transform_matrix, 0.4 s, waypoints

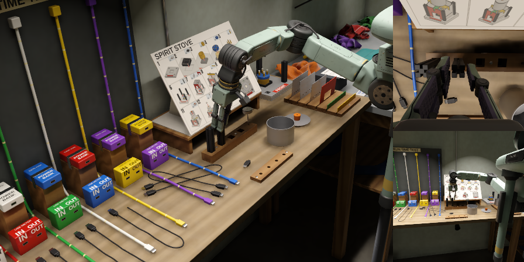R 549 460 975, 24 4 -97, 18 -98 0, 28. Base. Camera -484 1326 1703, 70 -52 -49, -63 -78 -8
matrix: 0.953 0.180 0.243 0.549 0.175 -0.984 0.045 0.460 0.247 0.000 -0.969 0.975; gripper: 0.028
base: 0.000 0.000 0.000

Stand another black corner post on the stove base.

matrix: 0.953 0.181 0.242 0.548 0.175 -0.984 0.045 0.460 0.246 0.000 -0.969 0.975; gripper: 0.012
